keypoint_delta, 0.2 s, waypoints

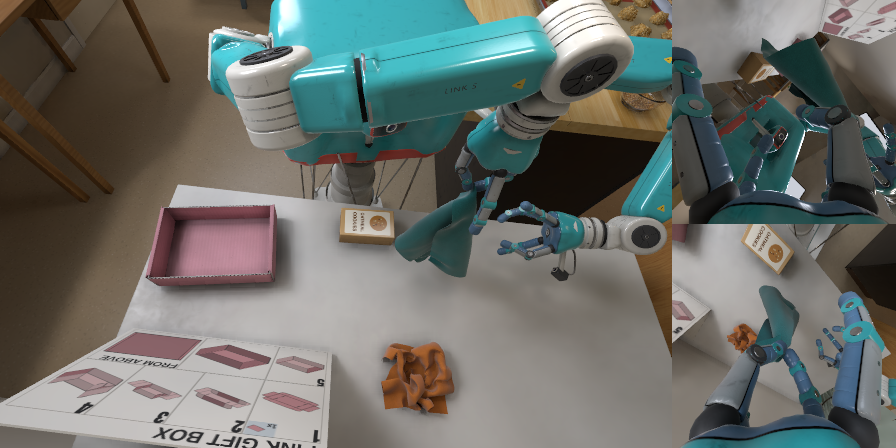R 226 391 279, 0 100 0, 99 0 -16, 0, tips 0 -5 124, 76 0 121, 0 7 124, -75 0 122. L 368 562 288, -96 26 13, -14 0 -99, 40, tips 0 27 123, 96 0 108, 0 -26 123, -96 0 109. Base. Camera 1488, 4 88 47, 100 -5 0

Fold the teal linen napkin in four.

R501500502499500500499500503t500517489i500500500m500479486r500500500 L500500499500499496502500505i500500500m500500500r499500500 B501500500
